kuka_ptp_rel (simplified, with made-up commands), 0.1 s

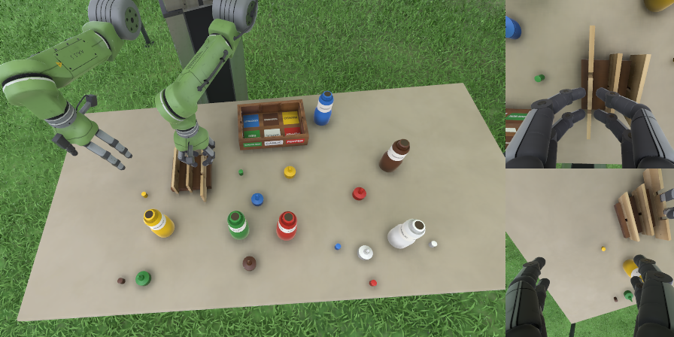R joints 31 -21 75 56 125 142 41, 423 -400 977, 0 0 -100, 60 80 0, 126, tips 18 -74 147, 18 74 147, -18 74 147, -18 -74 147. L joints -44 19 31 39 145 108 -95, 451 -159 854, 0 0 -100, -24 -97 0, 15, tips 18 17 146, 18 -14 145, -18 -14 145, -18 14 145. Torso joints 799. Base. Camera 929 -104 1595, -46 10 -88, 31 95 -5

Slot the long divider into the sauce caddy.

L: PTP_REL {A1 0.08, A2 1.27, A3 -1.76, A4 -0.87, A5 0.90, A6 -1.88, A7 0.83}
L: GRIP(21.6)
